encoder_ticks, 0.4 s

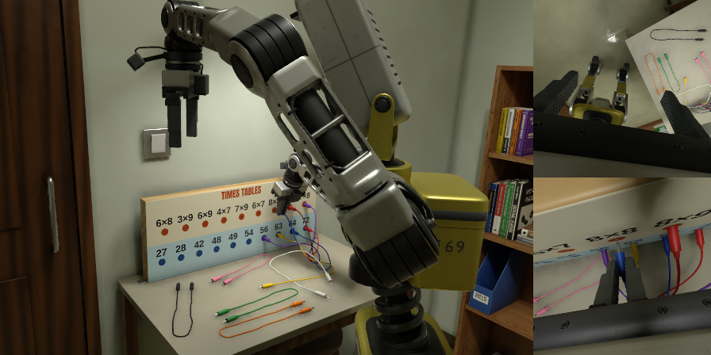R joints -17 44 60 90 38 -91 5, 242 -703 164, 27 -32 -91, -76 -65 0, 11. L joints 144 -4 -116 59 -30 98 -125, 401 -43 523, 0 0 -100, 0 -100 0, 110. Torso joints 463. Base. Camera 176 805 668, 8 -97 -25, -100 -9 3
1858,2551,2733,3071,2477,1014,2105,11,3691,1998,723,2719,1708,3169,620,110,463,0,0,2048

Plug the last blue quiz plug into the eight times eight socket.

1889,2585,2704,3007,2478,1043,2097,0,3689,1994,723,2714,1707,3170,619,110,463,0,0,2048
